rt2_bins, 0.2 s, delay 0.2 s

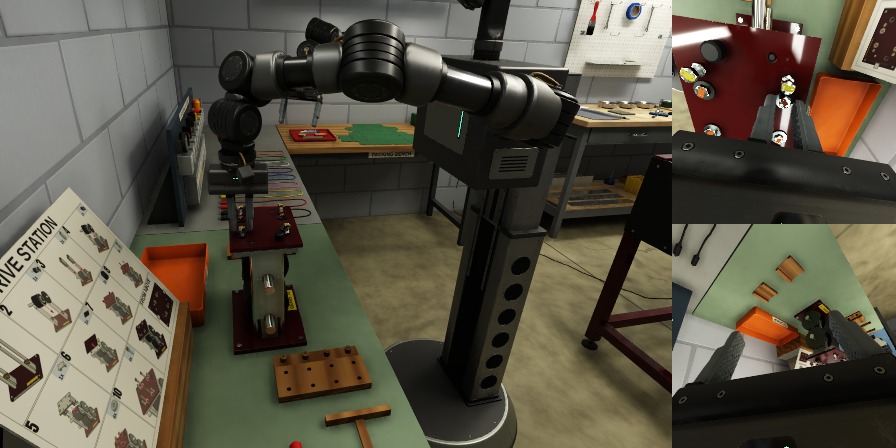R 455 -333 1122, 25 40 -88, -85 53 0, 100. L 654 176 1024, 0 0 -100, 99 -10 0, 20. Camera 667 950 1394, -24 -87 -43, -97 24 4

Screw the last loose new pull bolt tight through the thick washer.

0 128 128 128 128 128 128 24 129 129 128 128 128 214 209
